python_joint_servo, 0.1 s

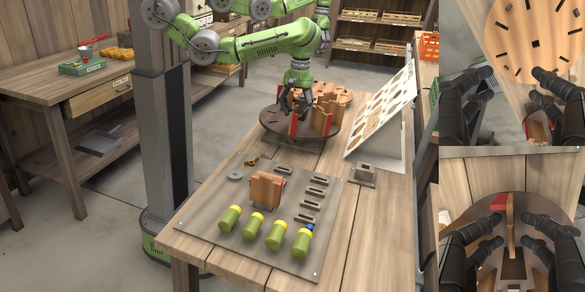R joints -17 -14 55 66 128 136 -33, 468 -82 948, 1 -1 -100, -100 1 -1, 24, tips 18 -20 147, 18 20 146, -18 20 147, -18 -20 147. L joints 40 -12 77 44 116 158 -127, 401 443 1026, -5 -13 -99, 94 -35 0, 50, tips 18 33 147, 18 -33 147, -18 -33 147, -18 33 147. Torso joints 824. Base. Camera 680 -1100 1414, -37 77 -52, 90 44 1
right.servo_j([-0.298, -0.240, 0.956, 1.156, 2.241, 2.367, -0.580])
right.gripper.move(0.024)
right.move_thumb(0.018, -0.020, 0.147)
right.move_index(0.018, 0.020, 0.146)
right.move_middle(-0.018, 0.020, 0.147)
right.move_ring(-0.018, -0.020, 0.147)
left.servo_j([0.696, -0.212, 1.349, 0.775, 2.020, 2.753, -2.214])
left.gripper.move(0.050)
left.move_thumb(0.018, 0.033, 0.147)
left.move_index(0.018, -0.033, 0.147)
left.move_middle(-0.018, -0.033, 0.147)
left.move_ring(-0.018, 0.033, 0.147)
torso.move(0.824)
base.move(0.000, 0.000, 0.000)

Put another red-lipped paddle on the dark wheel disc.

right.servo_j([-0.295, -0.271, 1.067, 1.134, 2.164, 2.471, -0.690])
right.move_thumb(0.018, -0.020, 0.146)
right.move_index(0.018, 0.019, 0.146)
right.move_middle(-0.018, 0.020, 0.146)
right.move_ring(-0.018, -0.019, 0.146)
